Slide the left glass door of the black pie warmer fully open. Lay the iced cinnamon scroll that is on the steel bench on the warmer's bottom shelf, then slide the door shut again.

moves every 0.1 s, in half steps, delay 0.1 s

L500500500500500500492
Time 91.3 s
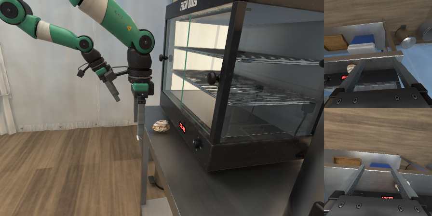C520 R482567381500600500474500597080e444463360 L450566450546588513474500597080e368487428

R509512492504500493500e483524483 L518486510501500496500
R521526478508502484500e458554460 L545466524500500490500
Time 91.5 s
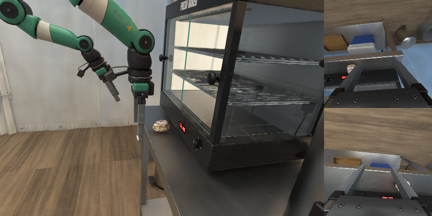C520 R482567381500600500474500597080e444463359 L451566450546588513474500597072e368487428

R527536460514502470500e422588431 L575440541501498483500
R529534443518504463500e392600414 L595420555502498478500
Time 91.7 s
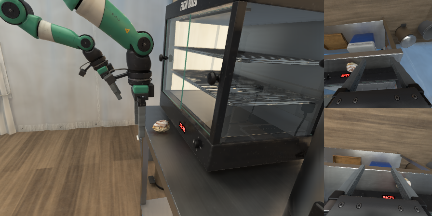C520 R484570378506600503475499597080e440468355 L455563453549586513474501597072e370487429

R520518431518504456500 L604404565505498475500
R509498422517504451500 L603398569508500475500
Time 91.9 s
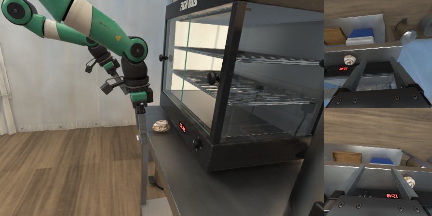C520 R486572374516598508475497597080e431476349 L463556457555583514474502596072e374487430

R493470417513504449500 L600392574508500475500
R480444414512504448500 L594388577508500475500
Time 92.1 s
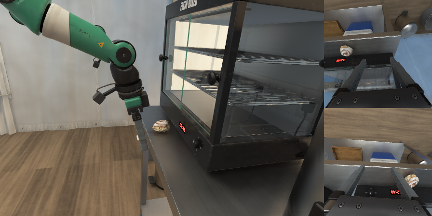C520 R486572368528595511476496597080e419483342 L471548463560579515474502596072e378487432

R469418415509506448500 L584388577509500476500
R458398419507506451500 L574392574509500476500
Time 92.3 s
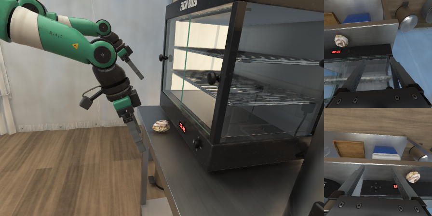C520 R484567361541590514476496597080e406486336 L478540468565575516474502597072e382486434

R454386426504506454500 L555414559510500482500
R454384436502504460500 L534444538
